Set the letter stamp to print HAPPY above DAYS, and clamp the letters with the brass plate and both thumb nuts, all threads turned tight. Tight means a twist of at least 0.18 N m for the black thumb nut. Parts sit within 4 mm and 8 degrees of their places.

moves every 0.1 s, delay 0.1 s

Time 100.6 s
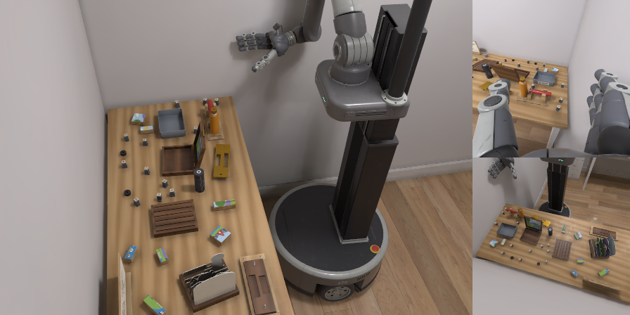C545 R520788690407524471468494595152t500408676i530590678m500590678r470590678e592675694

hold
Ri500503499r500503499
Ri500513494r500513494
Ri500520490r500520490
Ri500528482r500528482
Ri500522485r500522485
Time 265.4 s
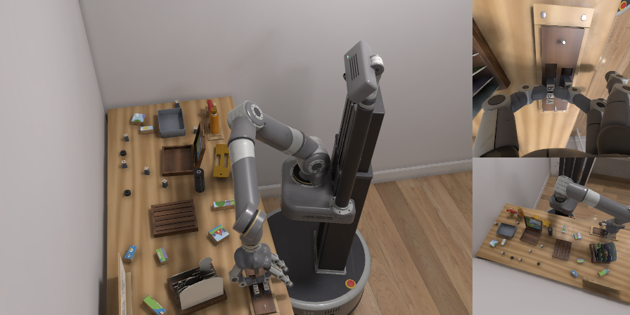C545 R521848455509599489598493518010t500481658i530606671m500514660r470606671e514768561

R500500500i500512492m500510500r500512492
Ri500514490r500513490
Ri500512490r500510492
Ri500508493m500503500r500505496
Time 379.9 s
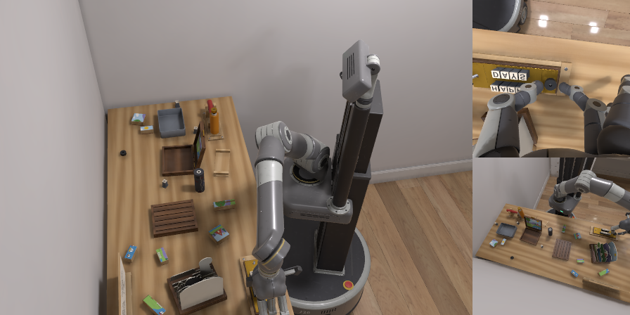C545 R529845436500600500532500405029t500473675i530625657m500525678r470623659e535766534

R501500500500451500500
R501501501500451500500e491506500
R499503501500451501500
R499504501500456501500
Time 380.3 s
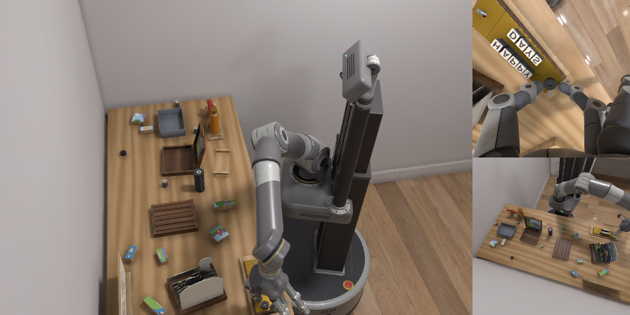C545 R529845436500600500589500454029t500473675i530625657m500525678r470623659e532768535

R501505500500464500500
R500504500500476500500
R500502500500490500500
hold
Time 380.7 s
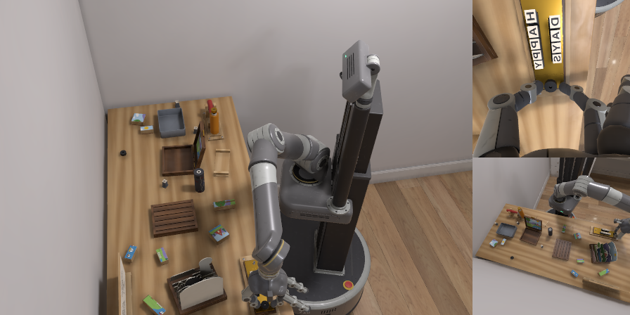C545 R529847436500600500600500507029t500473675i530625657m500525678r470623659e530770535

hold
Rr500502498
Rt500504500m500496500
R500500501500503500500
R500500501500515500500m500496500
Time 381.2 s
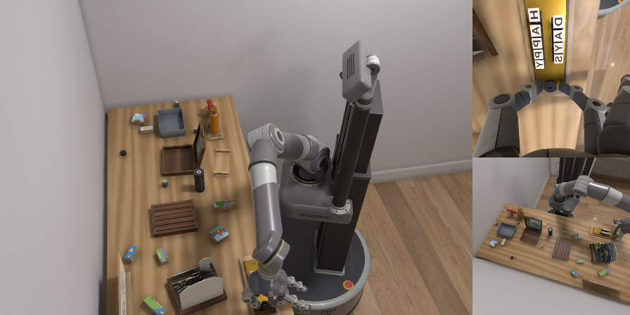C545 R529847436500600500600500508027t500474675i530625657m500524678r470622659e530770535

R500499500500528500500t500501500m500496500
R501499500500539500500t500498500m500496500e511493498
R500500500500546500500m500499500
R500500500500549500500t500507498i500498502m500491497r500501499
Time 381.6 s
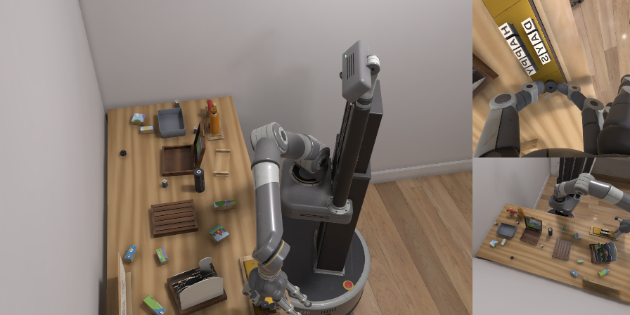C545 R529847436500600500592500461023t500474676i530625657m500521678r470622659e532768535

R499500500500550500500t500515495i500493506m500481492r500498502
R499500500500549500500t500520493m500472487r500494505
R499499500500549500500i500493506r500492507
R500499500500549500500i500492506m500473488r500491507
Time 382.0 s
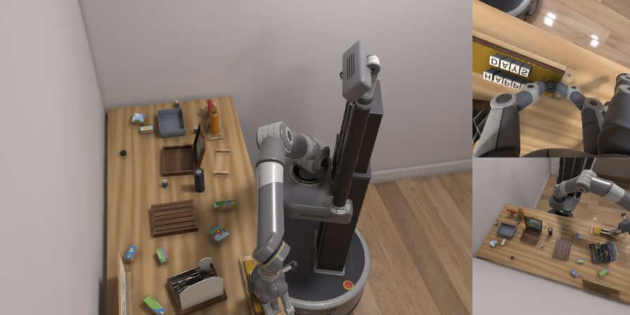C545 R529847436500600500540500408018t500477675i530619662m500519677r470618663e536766534

R500499501500549500500i500492506r500493505
R499499501499549500500i500492506r500495504
R499499501499549500500i500492505
R500499501500549500500
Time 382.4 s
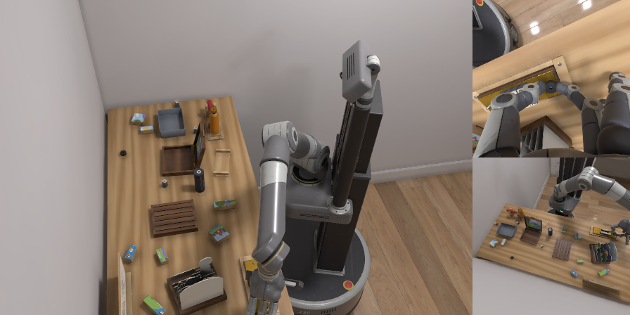C545 R529847436500600500466500406018t500478675i530611668m500519677r470610669e540764533

R500500501500549500500i500497502m500472487
R500499502500549500500i500496502
R500499502500549500500
R500500502500547500500e504498500
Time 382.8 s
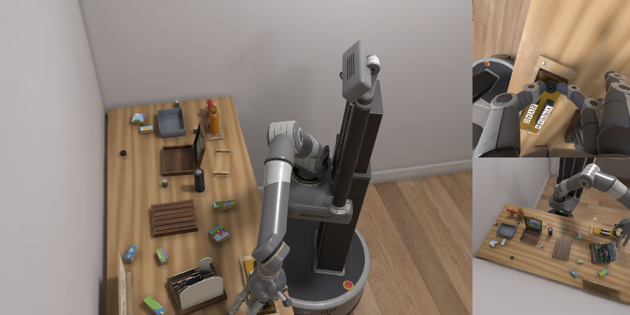C545 R529847436500600500410500456018t500478675i530604672m500519677r470606671e544763533

R500499502500539500500i500497502r500501499
R500499502500528499500i500496502
R501499502500514499500
Ri500499500
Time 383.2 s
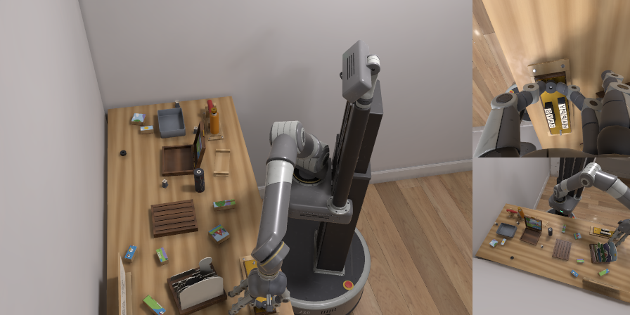C545 R529847436500600500400500506018t500478675i530600675m500519677r470604673e546762532

Ri500499500
Ri500498500
Rt500510496i500499501m500483493r500503498
Rt500502499i500501500m500497499r500501500
Rt500499500m500501500
Rt500498500m500502500
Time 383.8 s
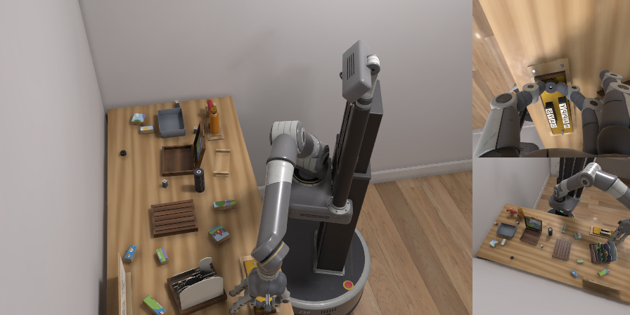C545 R529847436500600499400500508020t500477675i530598675m500520678r470602674e546762532

Rt500497500m500502500
R500500501t500498500r500498501
Rt500498500i500503498m500502500r500501499
Rt500499500i500509495m500502500r500507496
R500499500500495500500i500515491m500502500r500515490
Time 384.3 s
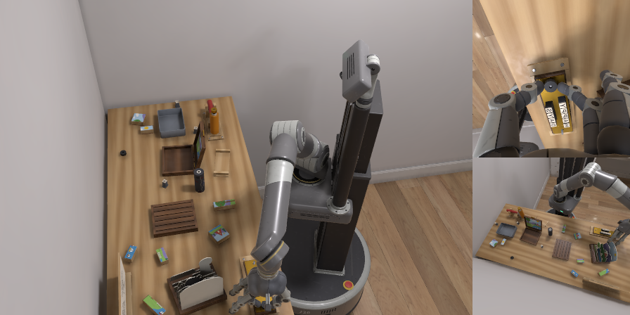C545 R529847436500600500400500507025t500474675i530599675m500522678r470602674e546762533

R500496500500481500500i500516490m500502500r500514490
R500494500500467500500i500514490r500510493
R500495500500458501500i500511491r500509493
R500497500500453500500i500508493r500508493
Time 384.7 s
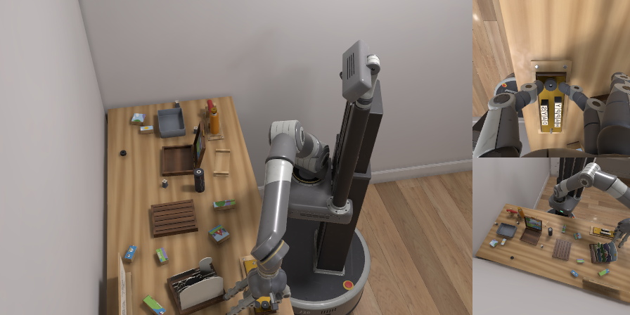C545 R529846436500600500402500480028t500473675i530616664m500525678r470616664e545762533

R500499500500450500500
R500500500500450500500i500503497r500503497
R501499500500451500500r500505496
R500499500500451500500
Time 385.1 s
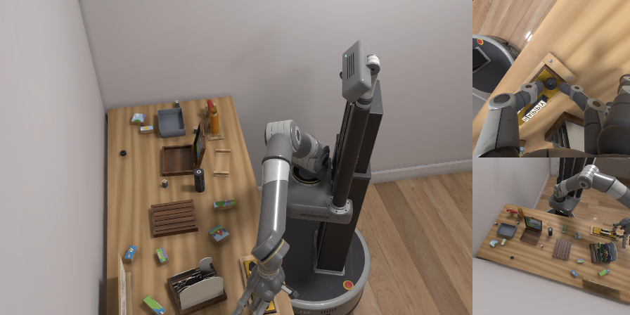C545 R529845436500600500442500418028t500473675i530624658m500525678r470621661e542763534

R500500501500450500500r500504496
R501500500500451500500r500501499
R500500500500451500500
R500500500500451500500
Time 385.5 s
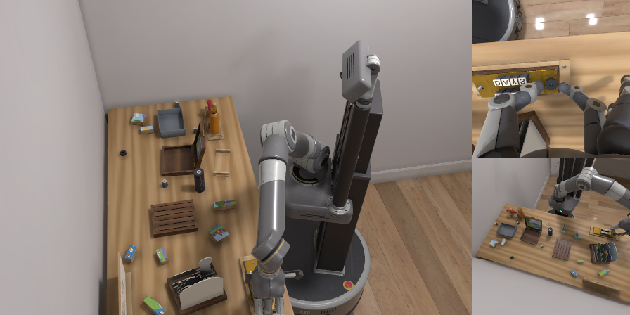C545 R529845436500600500515500401028t500473675i530624657m500525678r470625657e539764534

R500500501500451501500e490505501
R501500501500450501500
R500501500500450500500
R500502500500451500500
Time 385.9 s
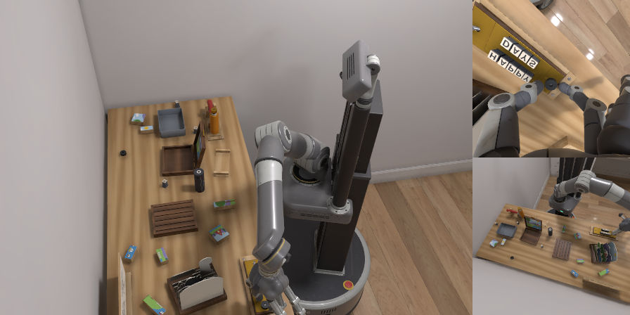C545 R529845436500600500580500440028t500473675i530624657m500525678r470625657e535766535

R500504501500456500500
R500505501500463500500
R500504500500476500500
R500502500500491500500
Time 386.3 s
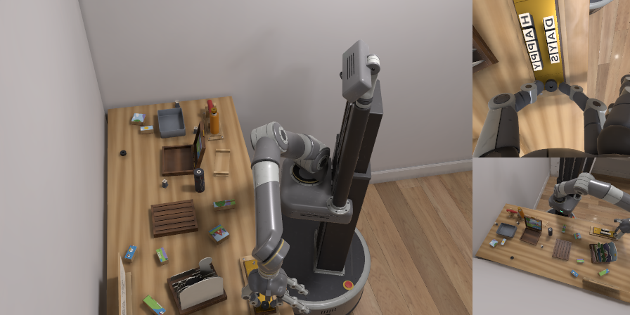C545 R529847437500600500600500503028t500473675i530624657m500525678r470625657e532768535

hold
hold
Rt500504500m500496500
hold
R501499500m500496500
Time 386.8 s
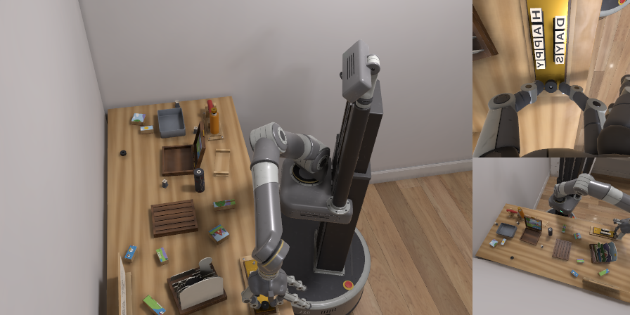C545 R529847436500600500599500511027t500474675i530624657m500524678r470625657e531768535

Rt500498500m500495500
Rt500503499i500499501m500494498r500499501
Rt500511496i500495504m500484493r500495505
Rt500519493i500493506m500475488r500493506
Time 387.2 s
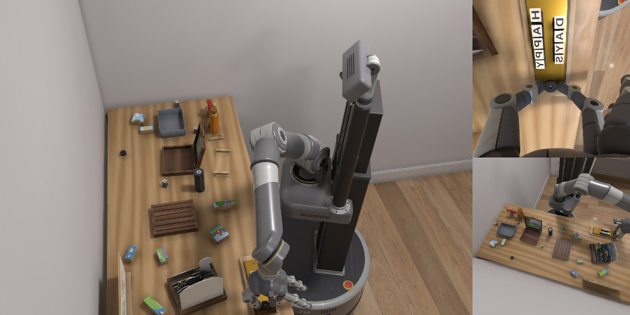C545 R529847436500600500599500511023t500474676i530624657m500521678r470625657e532768535

Rt500514495i500492506m500483493r500492507
R500499501500503500500t500508498i500492506m500491497r500490508
R500499501500516500500t500507498i500492506r500492505
R500500500500529500500i500492505r500494505
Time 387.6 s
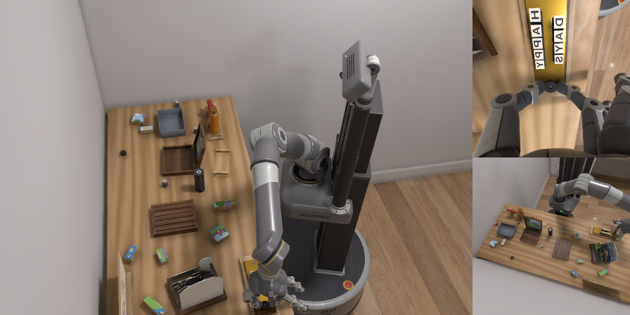C545 R529847436500600500600500509020t500477675i530616664m500519677r470615665e532768535

R501500500501540500500t500508498i500492505m500488496e512494497
R501499500500547500500t500511496i500492505m500484494r500493504
R500499500500549500500t500513495i500492505m500481492
R500500501500550500500t500516494i500492504m500478491
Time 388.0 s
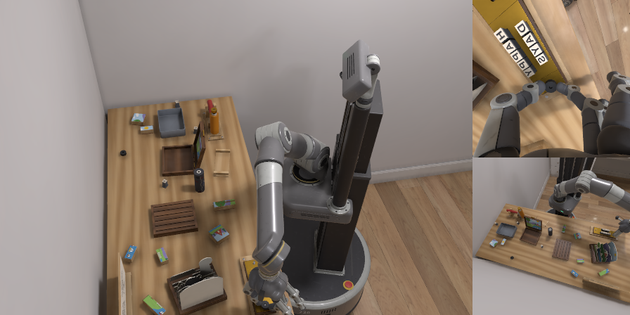C545 R529847436500600500588500453020t500476675i530607670m500519677r470608670e536766534

R500500500500550500500t500517493i500492504m500475489r500495503
R500499500500549500500i500493504r500495502
R500499500500549500500t500518493m500473488
R500499501500550500500
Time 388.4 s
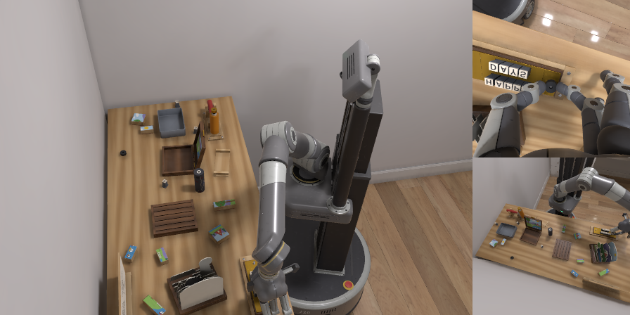C545 R529847436500600500531500405018t500478675i530597675m500519677r470600674e540764533

R500499501500550500500r500496501
R500499501500549500500
R500499501500549500500
R500499501500550500500
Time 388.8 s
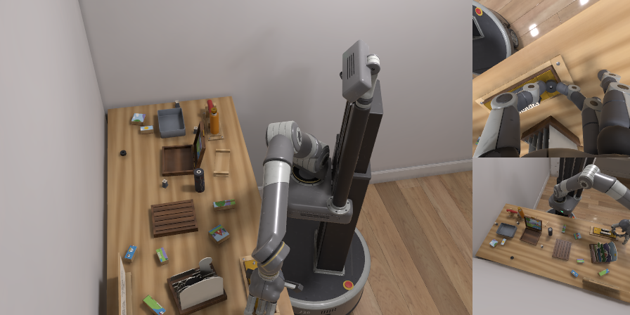C545 R529847436500600500456500410018t500478675i530595676m500520677r470595676e544763533

R500499501500550500500
R500499501500549500500
R500499501500546500500
R500499501500539500500
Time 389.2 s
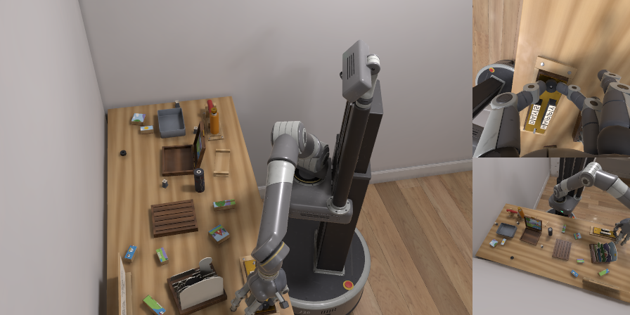C545 R529847436500600500406500466018t500478675i530595677m500519677r470594676e547762532

R500499501500527500500
R500499501500512501500
hold
R500499501500500500500
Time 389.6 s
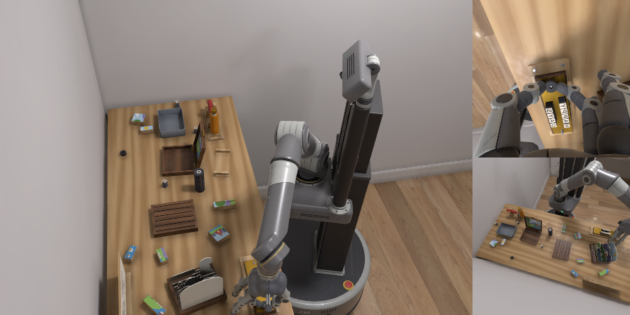C545 R529847436500600500400500507018t500478675i530595677m500519677r470594676e550761531

hold
Rt500510497m500485495
Rt500501500m500498500
Rt500499500m500501500
R500500501t500498500m500502500
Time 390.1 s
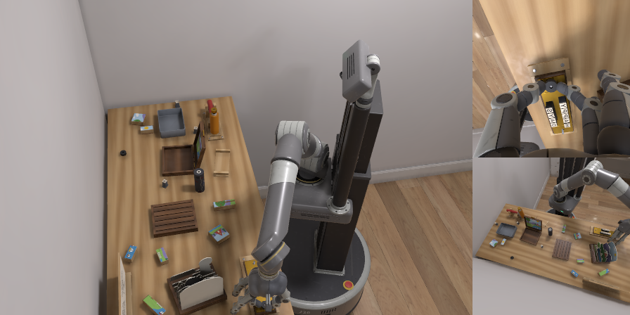C545 R529847436500600500400500508021t500477676i530595677m500521678r470594676e550761531

Rt500498499m500502499
hold
Rt500499500i500504498m500502500r500504498
Rt500499500m500501500
R500498500500493500500
R500495500500479500500i500512493m500501500r500511494
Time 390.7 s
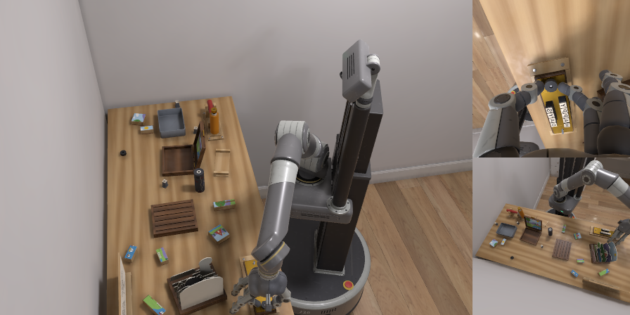C545 R529847436500600500400500506026t500474675i530598675m500523677r470597674e550761531

R500494500500466500500t500499501i500516490r500518490
R500495500500457500500i500518488m500501501r500516490
R500497500500452500500t500499501i500516489m500501501r500516489
R500499500500450500500t500499500r500511492e488504503
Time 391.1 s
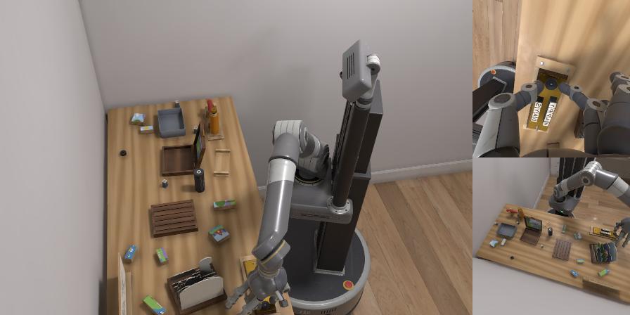C545 R529845436500600500412500452028t500473676i530614665m500524678r470613665e548761532

R501500500500450500500i500507494r500509494
R500500500500450500500i500503497
R501499500500450500500i500502498
R500500500500450500500i500505496
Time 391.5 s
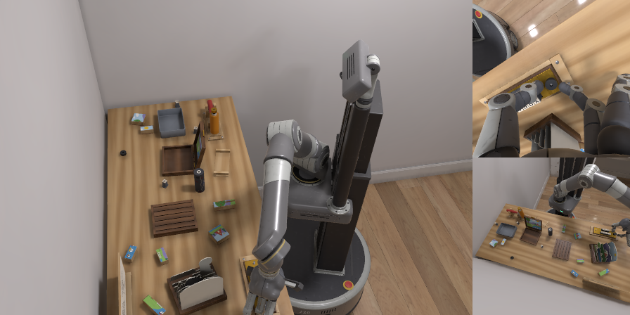C545 R529845436500600500471500404029t500473676i530621661m500525678r470624658e543763533

R500500501500450500500r500502498
R500500501500450500500i500503497
R500499500500450500500
R500500500501451500500
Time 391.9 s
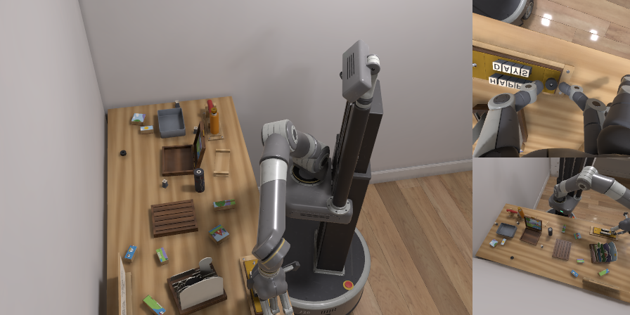C545 R529845436500600500547500412029t500473676i530625657m500525678r470623659e540764534

R501500500501451500500
R501501500500450500500
R500503501500450500500
R500505501500456500500
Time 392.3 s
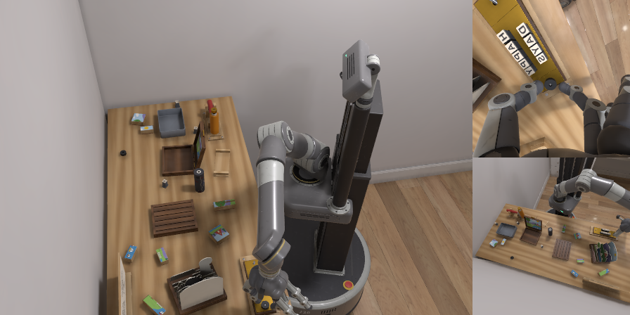C545 R529845436500600500595500469029t500473676i530625657m500525678r470623659e537766534

R500505500500464500500
R500503500500477500500e493504501
hold
hold
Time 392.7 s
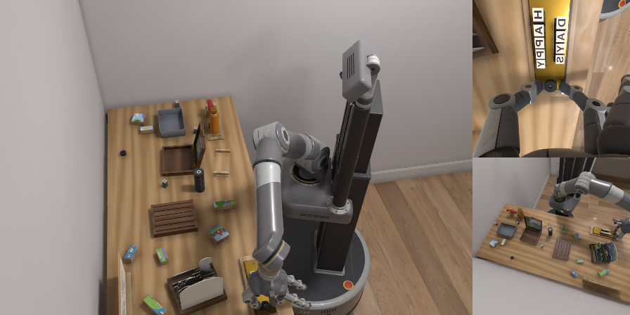C545 R529847436500600500599500515029t500473676i530625657m500525678r470623659e534767534

hold
R500500501t500505500m500494500r500502498
R500500501500503500500
R500500500500515500500
R500500500500528500500t500501500m500498499
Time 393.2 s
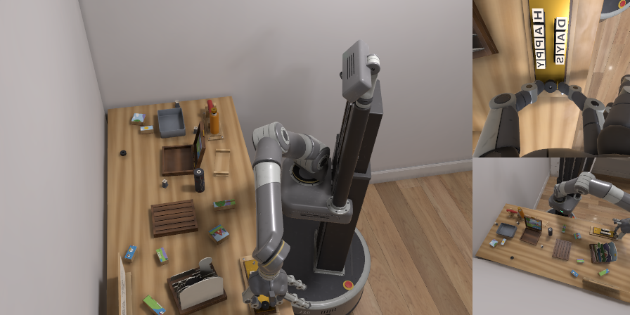C545 R529847437500600500599500513024t500475676i530625657m500522679r470622659e533767535

R500500500500540500500t500507498i500497503m500488496r500501499
R500500500500547500500t500513495i500493506m500478491r500498502
R500499500500549500500t500519492m500471487r500494505
R499499500500550500500i500492506m500473487r500492506
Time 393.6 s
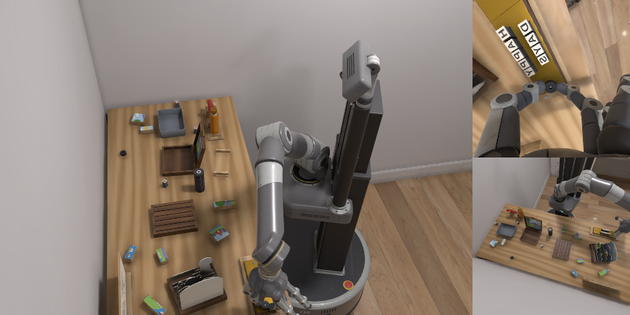C545 R529847436500600501590500457019t500477676i530623659m500519678r470621661e536766534

R500499500500550500500t500519493i500492506m500472487r500491506
R500499500500550501500i500492506r500494504
R500499501500550501500i500492505r500498501
R500499501500550500500t500518493i500492505
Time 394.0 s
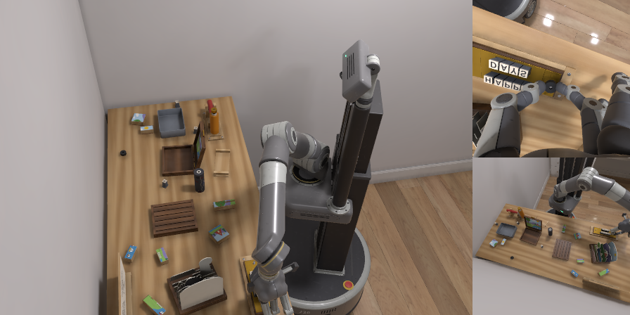C545 R529847436500600500534500406018t500477675i530613666m500518678r470607671e540764533

R499499501500550500500i500492505r500503498e505498500
R499499501500550500500i500492505
R500499502500550500500i500492504
R500500502500550500500
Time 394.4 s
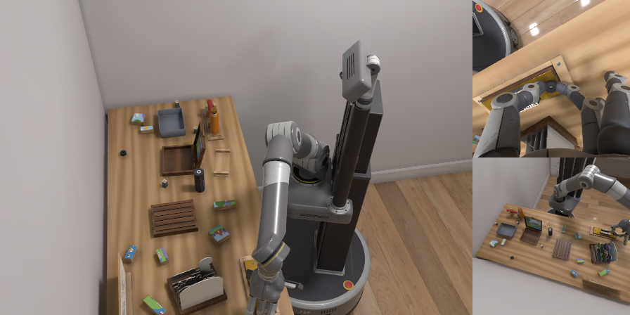C545 R529847436500600500459500409018t500478675i530604672m500519678r470604673e543763533

R500500502500550500500
R500500502500550500500i500496502
R500500502500548500500
R500500502500540500500
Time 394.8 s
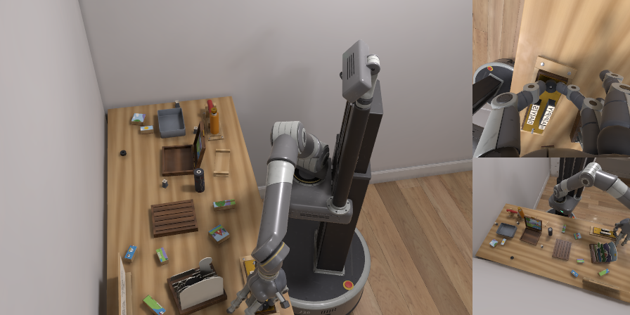C545 R529847436500600500407500463018t500478675i530597675m500519678r470604673e547762532

R500500502500529500500
R501500502500514500500
hold
R500500502
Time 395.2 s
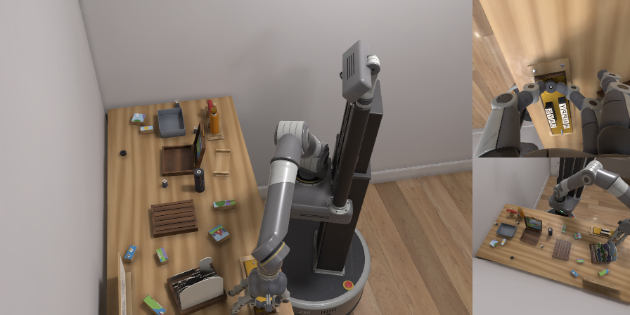C545 R529847436500600500400500507018t500478675i530595677m500519678r470604673e550761532

hold
Rt500511496m500482493r500502499
Rt500502499m500497499r500501500
Rt500499500m500501500
Rt500498500m500502500r500499500
Rt500497500m500503500
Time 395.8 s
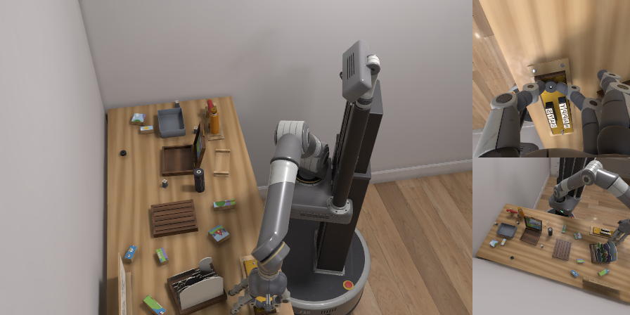C545 R529847436500600499400500507021t500476675i530595677m500520678r470605672e550761532

Rt500497500
Rt500497500i500502499m500503500r500505497
Rt500499500m500503500
R500499500500495500500m500503500
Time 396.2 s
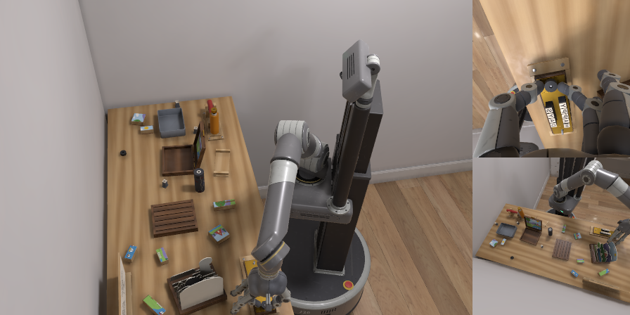C545 R529847437500600500400500507026t500474676i530595677m500523678r470599676e550761532

R500496500500483500500
R500494500500470500500i500511494r500509494
R501495500500459500500i500517490r500511493
R500497500500453500500i500522486r500516488
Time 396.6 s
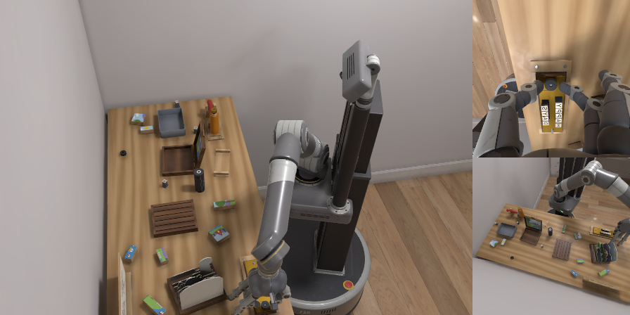C545 R529846437500600500402500482029t500473676i530598675m500525678r470604673e549761532

R500498500500452500500i500517488r500511491
R500498500500452500500i500512491r500508494
R500499500500452500500t500499500i500507494r500508493
R500501500500452500500
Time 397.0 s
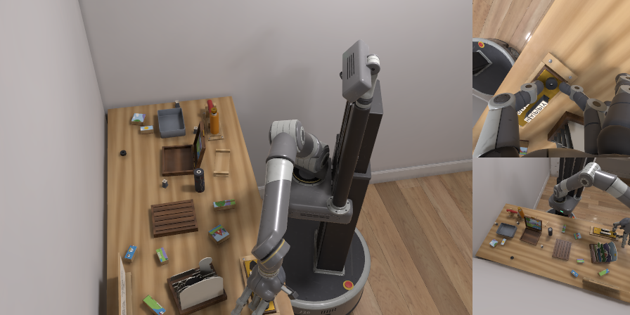C545 R529845436500600500439500421029t500473676i530620661m500525678r470618663e545762533

R501501500500452500500i500502498
R501500500500451500500e489505501
R500499500500452500500r500501499
R499500501500452500500
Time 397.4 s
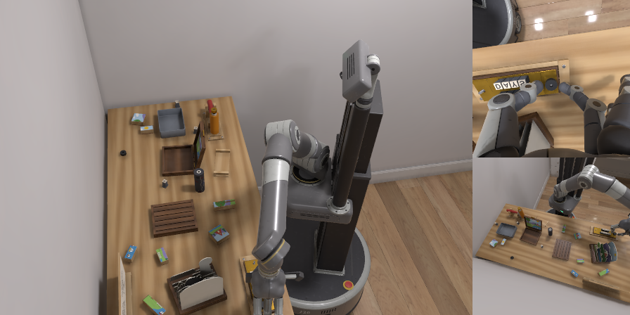C545 R529845436500600500510500400030t500472676i530624657m500525678r470624657e541763534

R501500501500452500500
R500500500500452501500
R501500500500452501500
R501500501500452500500
